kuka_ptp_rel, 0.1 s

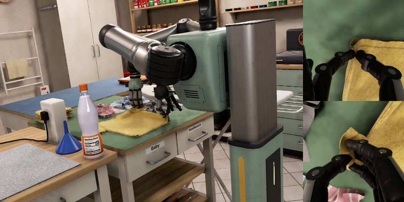R joints 108 19 -120 72 -70 27 20, 628 -154 918, -4 7 -100, -55 83 8, 0, tips 0 -11 145, 23 -4 144, 0 7 149, -23 -2 144. L joints 108 -7 -107 97 -67 15 105, 408 -124 904, 0 -4 -100, 0 100 -4, 0, tips 0 12 145, 23 -87 142, 0 -4 147, -23 -78 145. Torso joints 690. Base. Camera -607 1011 1347, 68 -70 -24, -73 -67 -10

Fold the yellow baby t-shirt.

R: PTP_REL {A1 0.06, A2 -0.58, A3 0.73, A4 -0.34, A5 -0.84, A6 -0.20, A7 2.75}
R: GRIP(0.0)
L: PTP_REL {A1 -0.06, A2 1.36, A3 0.28, A4 1.20, A5 0.42, A6 -0.33, A7 -0.26}
